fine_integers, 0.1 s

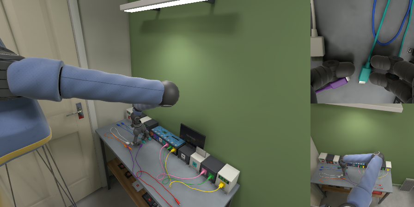R 744 -134 7, 21 0 -98, 98 0 21, 23, tips 0 -23 158, 15 23 160, -15 23 160. Base. Camera 37 -882 814, 69 60 -41, 66 -75 1
74410,-13356,668,21126,21034,2186,2324,0,-2322,15784,1517,2250,15968,-1517,2254,15989,0,0,0

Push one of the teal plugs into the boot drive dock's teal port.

74060,-13400,536,21115,21045,2189,2378,0,-2352,15897,1517,2263,15960,-1517,2183,15970,0,0,1
